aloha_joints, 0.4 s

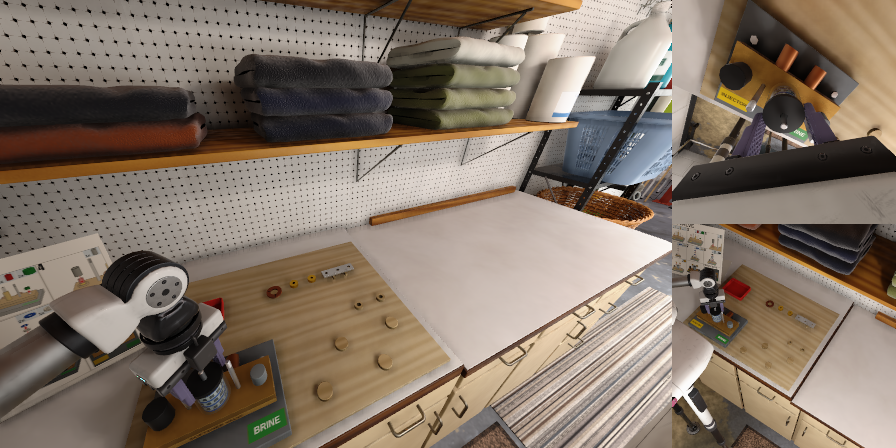R joints -91 102 69 137 66 95 85, 524 98 134, -1 0 -100, 71 -70 0, 54. Torso joints 676. Base. Camera 253 -35 558, 79 -33 -51, -39 -92 0
[-1.583, 1.786, 1.200, 2.387, 1.148, 1.660, 1.487, 0.49, 0.676, 0.000, 0.000, 0.000]

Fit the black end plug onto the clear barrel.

[-1.583, 1.785, 1.203, 2.388, 1.150, 1.659, 1.487, 0.60, 0.676, 0.000, 0.000, 0.000]
